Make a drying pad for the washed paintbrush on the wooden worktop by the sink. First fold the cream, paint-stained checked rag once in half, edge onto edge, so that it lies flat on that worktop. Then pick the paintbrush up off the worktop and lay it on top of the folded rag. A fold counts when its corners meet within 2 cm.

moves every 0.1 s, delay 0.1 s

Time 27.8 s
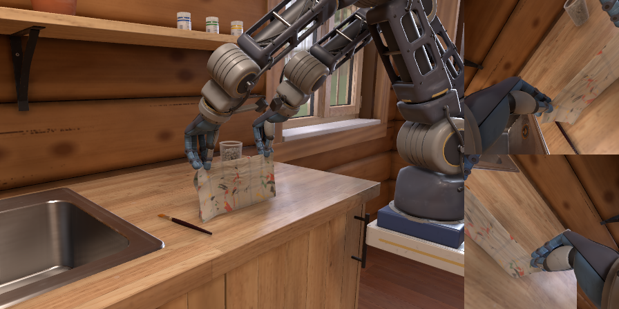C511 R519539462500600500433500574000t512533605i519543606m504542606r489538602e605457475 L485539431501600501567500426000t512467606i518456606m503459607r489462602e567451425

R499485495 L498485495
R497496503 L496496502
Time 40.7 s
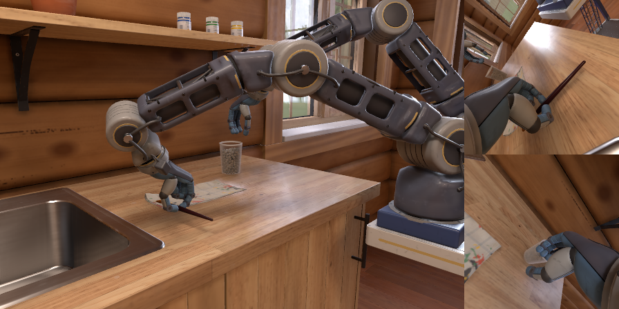C511 R505534505500600500433500574032t512517604i518562605m504562606r490562602e602460494 L472563426499600500436500423001t515474590i516456591m505463553r492465548e529491417

L502490514500483500500
L502492516500482500500
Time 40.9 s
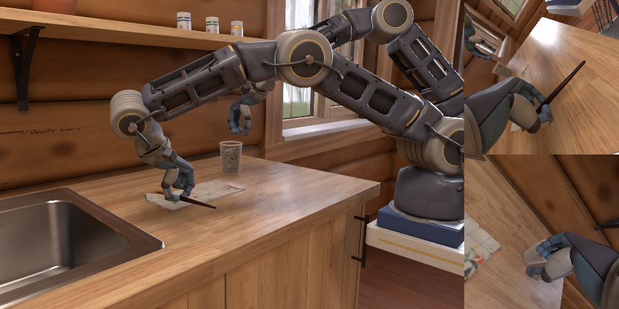C511 R505534505499600500433500574032t512517604i518562605m504562606r490562602e602460494 L472560429500600500444500417002t515474590i516456591m505463553r492465547e531487418

L502493519500482500500
L502493520500482500500
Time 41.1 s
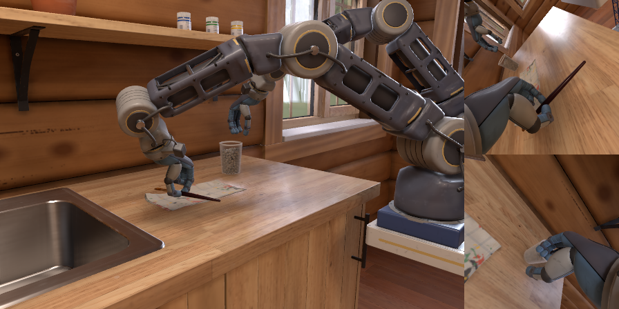C511 R505534505500600500433500574032t512517604i518562605m504562606r490562602e602460494 L472558432500600500456500410002t514474590i516456591m505462553r491464547e533483419

L502494520500482500500
L502494521500482500500
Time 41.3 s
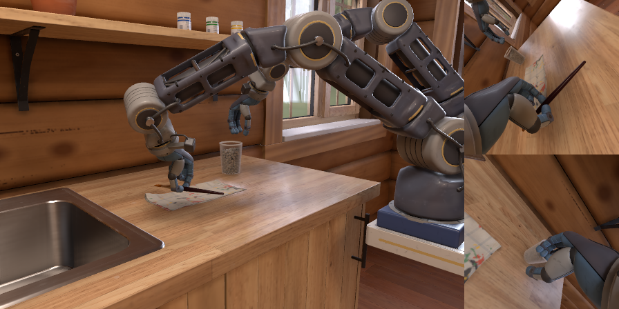C511 R505534505500600500433500574032t512517604i518562605m504562606r490562602e602460494 L472557437500600500468500405002t514474590i516456591m505462552r491464547e536479420

L502494521501482501500
L502495520501482501500
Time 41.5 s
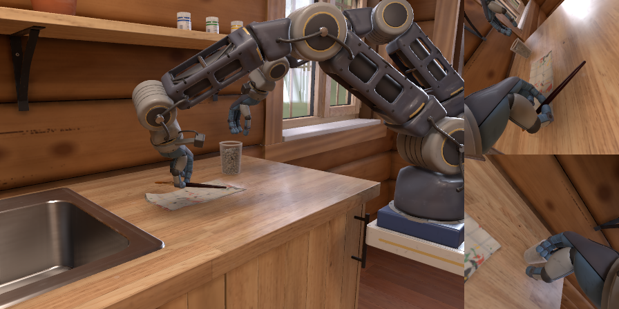C511 R505534505500600500433500574032t512517604i518562605m504562606r490562602e602460494 L473556441500600499481499402002t514474590i516456591m505462552r491464547e538476422

L502497520500482500500
L502499521500482500500
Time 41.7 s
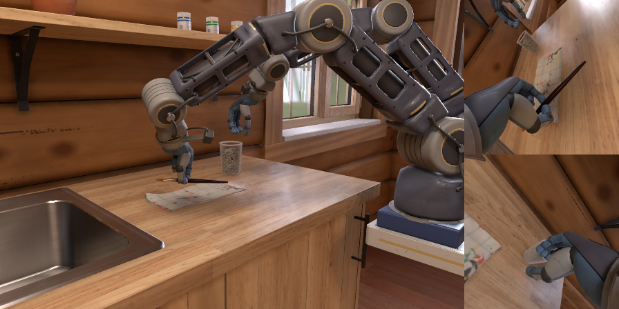C511 R505534505500600500433500574032t512517604i518562605m504562606r490562602e602460494 L473555446499600500495500400002t514474590i516456591m505462552r491464547e541472423

L502500521500482500500
L501501520500482500500
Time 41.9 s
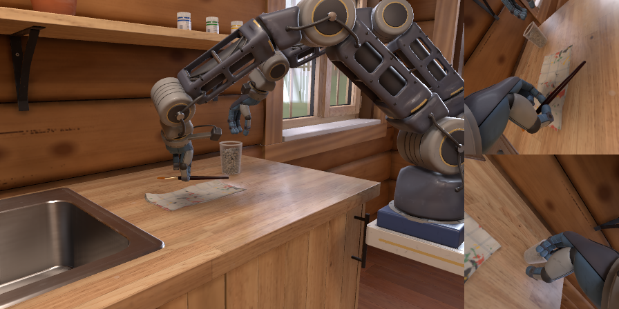C511 R505534505500600500433500574032t512517604i518562605m504562606r490562602e602460494 L473555450500600500508500400002t514474590i516456591m505462552r491464547e543469426

L501502521500482501500
L502503521500481501500
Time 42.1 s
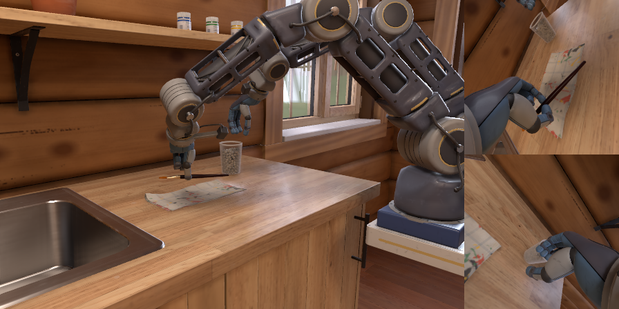C511 R505534505500600500433500574032t512517604i518562605m504562606r490562602e602460494 L473556455500600500522500402002t514474590i516456591m505462552r491464547e545467428

L502504520500482500500
L502503519500482500500
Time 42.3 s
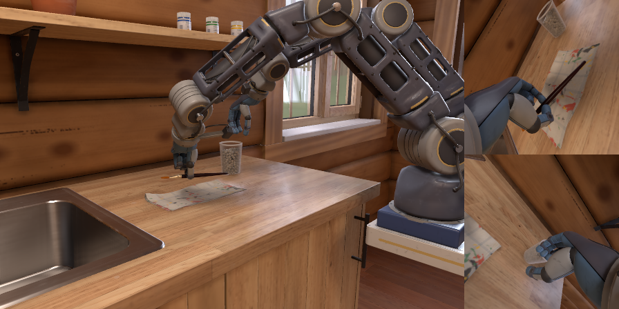C511 R505534505500600500433500574032t512517604i518562605m504562606r490562602e602460494 L473557459499600500535500406002t514474590i516456591m505462552r491464547e547465430

L502504517500482500500
L502505514500482501500
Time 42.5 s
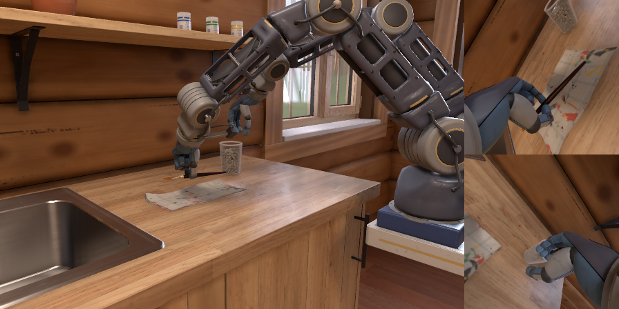C511 R505534505500600500433500574032t512517604i518562605m504562606r490562602e602460494 L473558463500600500547500412002t514474590i516456591m505462552r491464547e548463433

L501512512500485501500
L502522512500490500500
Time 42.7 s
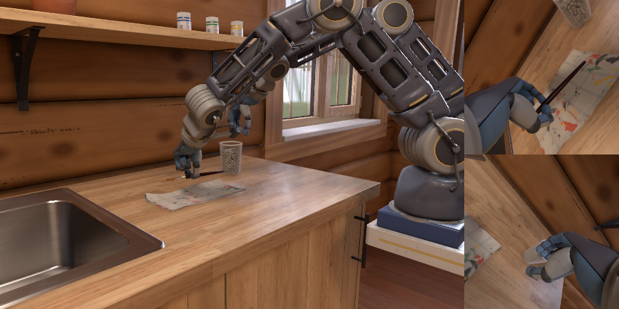C511 R505534505499600500433500574032t512517604i518562605m504562606r490562602e602460494 L473559467500600499559500419002t514474590i516456591m505462552r491464547e550462435

L502527508500495500500e487512501
L501523503500497500500e487512498
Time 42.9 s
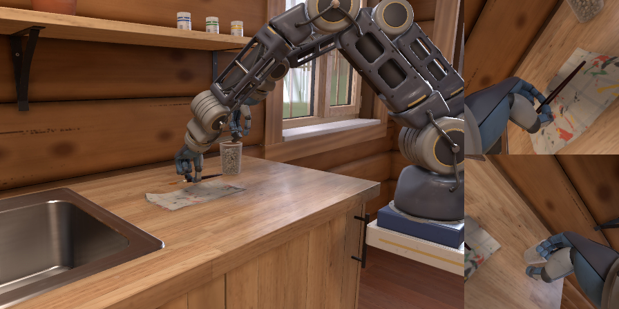C511 R505534505499600500433500574032t512517604i518562605m504562606r490562602e602460494 L473564469500600499565500424002t514474590i516456591m505462552r491464547e548463436

L501515500e491508496
Le496504497
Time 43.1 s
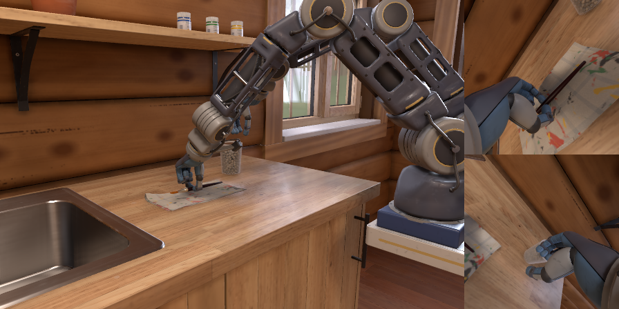C511 R505534505499600500433500574032t512517604i518562605m504562606r490562602e602460494 L473569470500600499567500426002t514474590i516456591m505462552r491464547e546466436

hold
hold
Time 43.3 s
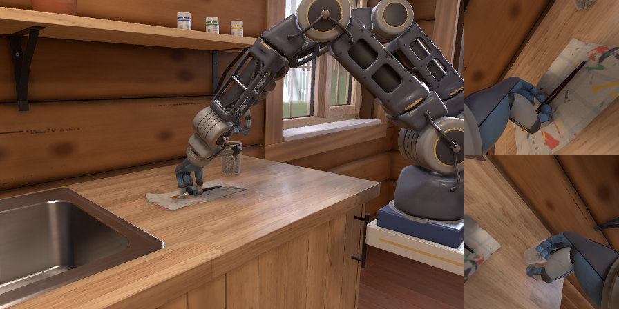C511 R505534505499600500433500574032t512517604i518562605m504562606r490562602e602460494 L473571470500600499567500426002t514474590i516456591m505462552r491464547e545467435

hold
Lt500499499i501503498
Lt501500500i500501500
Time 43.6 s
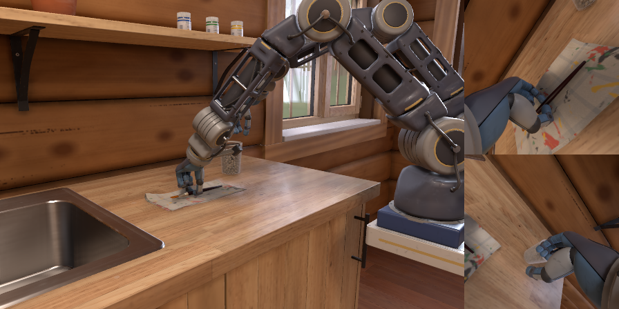C511 R505534505499600500433500574032t512517604i518562605m504562606r490562602e602460494 L473571470500600499567500426002t514474590i516456591m505462552r491464547e545467435

Lt500502500i500498500
Lt500505501i499496500
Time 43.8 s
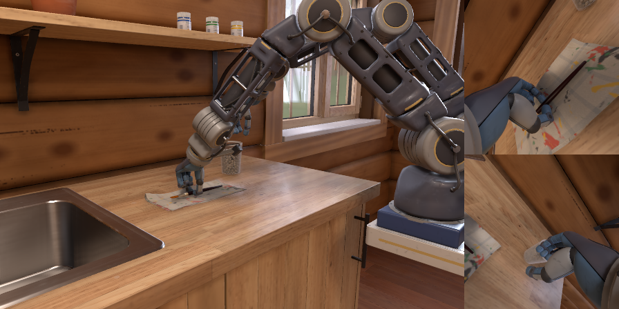C511 R505534505499600500433500574032t512517604i518562605m504562606r490562602e602460494 L473571470500600499567500426002t515474590i516456592m505462552r491464547e545467435

Lt499510499i498486499m500501502r500501502
Lt499509500i498486500m500500505r500501504
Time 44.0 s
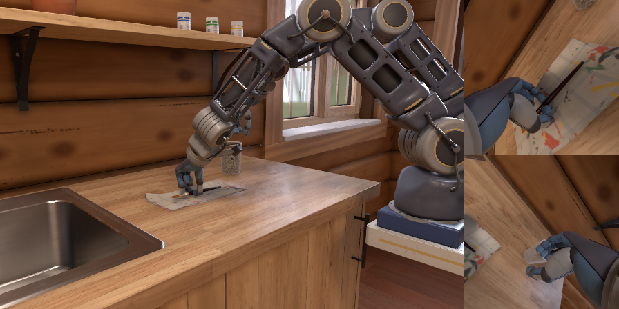C511 R505534505499600500433500574032t512517604i518562605m504562606r490562602e602460494 L473571470500600499567500426006t515476591i516454592m505462552r491464547e545467435

Lt500502500m500500506r500501506
Lt500498500i500497500m500500505
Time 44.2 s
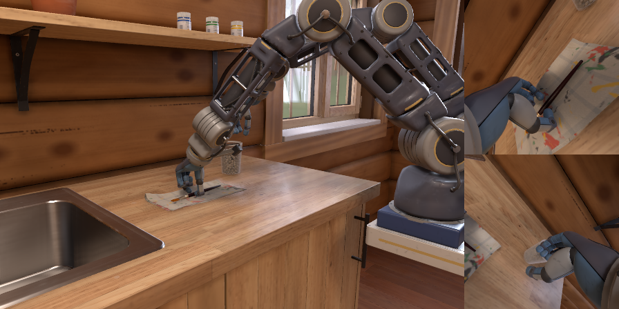C511 R505534505499600500433500574032t512517604i518562605m504562606r490562602e602460494 L473571470500600499567500426017t514483590i514444591m505463555r491465549e545467435

L501495499t500497500m500501504r500501504
L501488499m500501504
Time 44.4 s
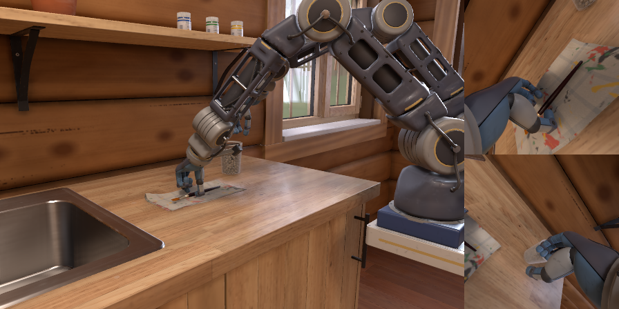C511 R505534505499600500433500574032t512517604i518562605m504562606r490562602e602460494 L473571470500600499567500426018t514482591i514441592m505463559r491466552e545467435

L502479499r500500502
L504470497
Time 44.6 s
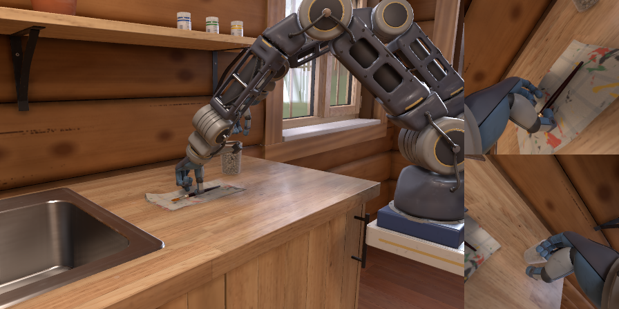C511 R505534505499600500433500574032t512517604i518562605m504562606r490562602e602460494 L473569470500600499567500426016t514481590i514441591m505464561r491467554e546465436

L510466490
L519465481
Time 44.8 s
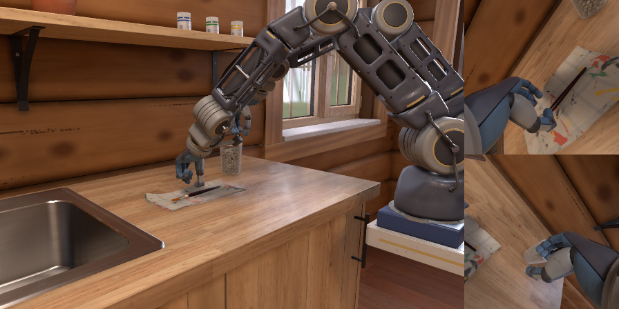C511 R505534505499600500433500574032t512517604i518562605m504562606r490562602e602460494 L474563469500600499567500426016t514481590i514441591m505464562r491466555e549462437

L526466474501500500500
L529467471
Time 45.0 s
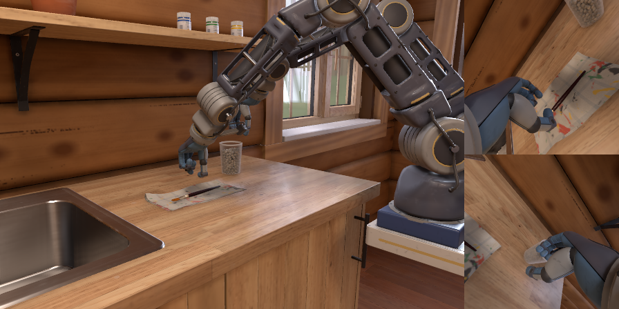C511 R505534505500600500433500574032t512517604i518562605m504562606r490562602e602460494 L477556466500600499567500426016t514480590i514441591m505464562r491466555e555457436

L527470472
L524474475
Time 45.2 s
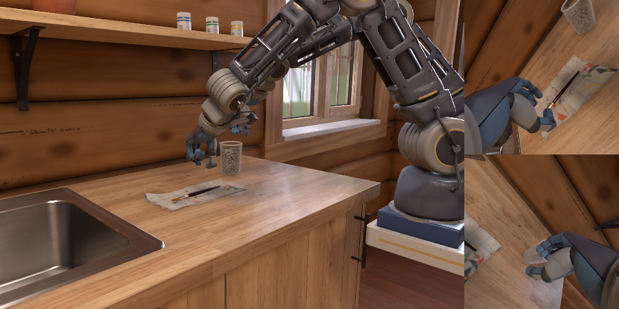C511 R505534505500600500433500574032t512517604i518562605m504562606r490562602e602460494 L483549460500600500567501426016t514480590i514441591m505464562r491466555e563452434

L520479480
L515485486
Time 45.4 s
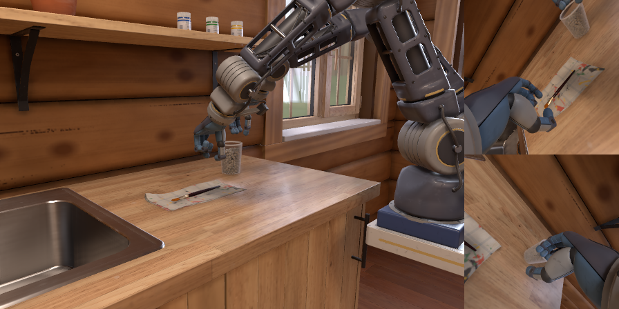C511 R505534505500600500433500574032t512517604i518562605m504562606r490562602e602460495 L488543454499600500567501426016t514480590i514441591m505464562r491466555e570449433

L509490491
hold
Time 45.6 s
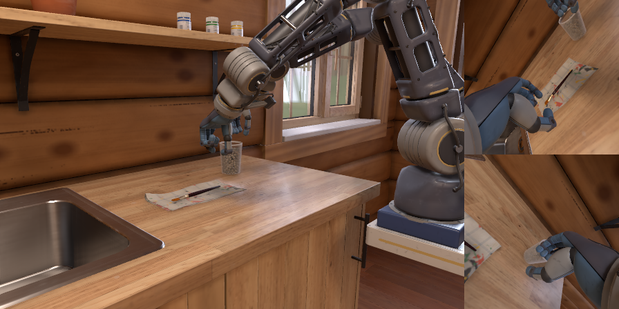C511 R505534505500600500433500574032t512517604i518562605m504562606r490562602e602460495 L492540451500600500567501426016t514480590i514441591m505464562r491466555e574447432

hold
hold
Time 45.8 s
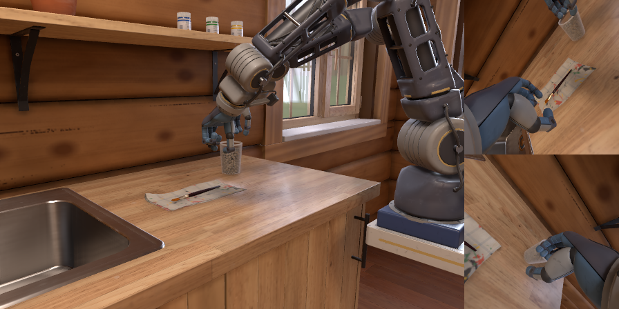C511 R505534505499600500433500574032t512517604i518562605m504562606r490562602e602460494 L492539450500600500567500426016t514480590i514441591m505464562r491466555e575447432

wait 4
L502499499
hold
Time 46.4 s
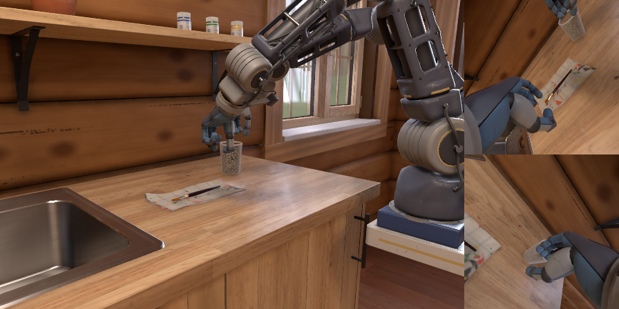C511 R505534505499600500433500574032t512517604i518562605m504562606r490562602e602460494 L492539450500600500567500426016t514480590i514441591m505464562r491466555e575447432

hold
L501499500
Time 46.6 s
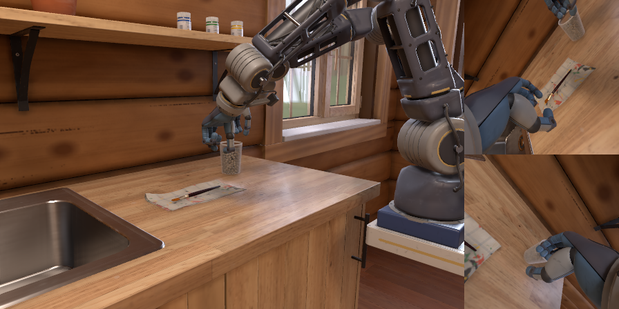C511 R505534505499600500433500574032t512517604i518562605m504562606r490562602e602460494 L493539450500600500567500426016t514480590i514441591m505464562r491466555e575447432

hold
hold
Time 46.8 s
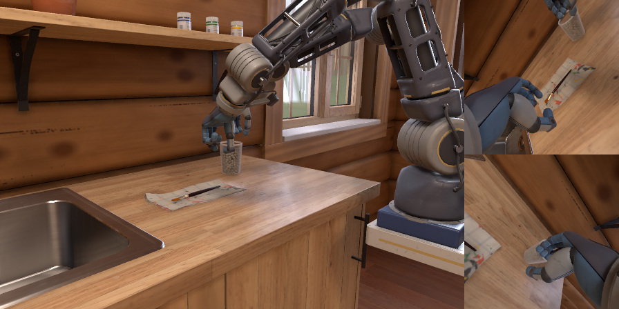C511 R505534505499600500433500574032t512517604i518562605m504562606r490562602e602460494 L493539450500600500567500426016t514480590i514441591m505464562r491466555e575447432

hold
hold
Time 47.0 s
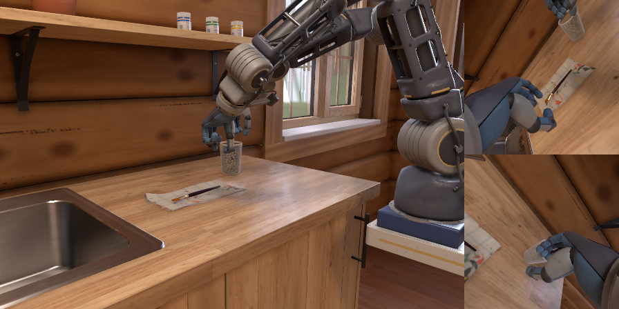C511 R505534505499600500433500574032t512517604i518562605m504562606r490562602e602460494 L493539450500600500567500426016t514480590i514441591m505464562r491466555e575447432

hold
hold
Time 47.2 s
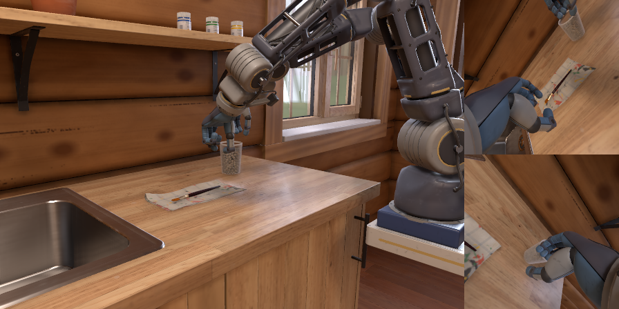C511 R505534505499600500433500574032t512517604i518562605m504562606r490562602e602460494 L493539450500600500567500426016t514480590i514441591m505464562r491466555e575447432

done
